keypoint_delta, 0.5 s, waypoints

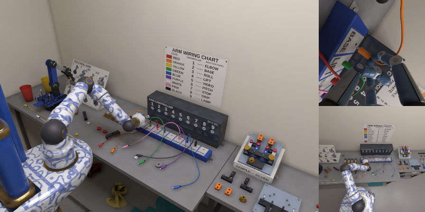R -93 949 1376, 29 38 88, 11 -93 36, 14, tips 0 28 102, 9 1 144, -8 0 143. Base. Camera 1841, 0 53 85, 100 -1 0

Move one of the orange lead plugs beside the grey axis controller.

R495517501506475509501501497t500500500i489500495m512497493 B500500500
